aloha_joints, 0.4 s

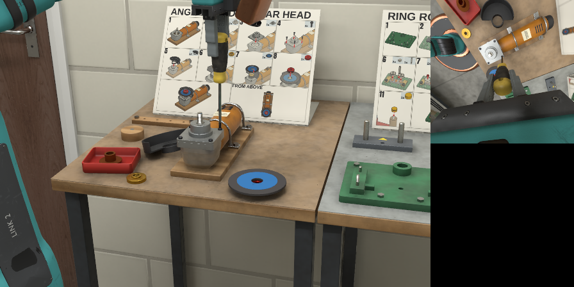R joints 41 -14 97 0 96 76, 395 -295 258, 0 0 -100, 89 -46 0, 31. Camera -780 -347 532, 92 5 -38, 4 -100 -3
[0.723, -0.238, 1.701, -0.003, 1.676, 1.327, 0.28]

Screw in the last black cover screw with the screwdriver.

[0.725, -0.238, 1.705, -0.002, 1.675, 2.312, 0.20]
